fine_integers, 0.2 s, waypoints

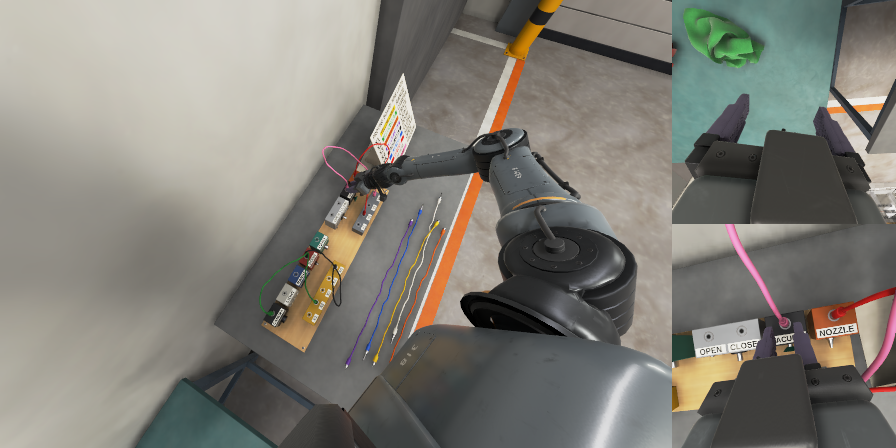R 512 -451 121, 55 16 -82, 28 -96 0, 28. L 167 627 223, 0 0 -100, 0 -100 0, 94. Base. Head -45 68. Camera 200 -40 975, 26 -26 -93, -71 -71 0
51167,-45124,12050,-28918,-4154,-9097,2770,16656,62685,22260,31413,0,6,9400,0,0,0,-7860,11945

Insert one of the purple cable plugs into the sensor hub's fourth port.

47788,-44434,15256,-28780,-3718,-8831,2770,16638,62670,22257,31416,0,0,9400,-12,0,-1,-7858,11945
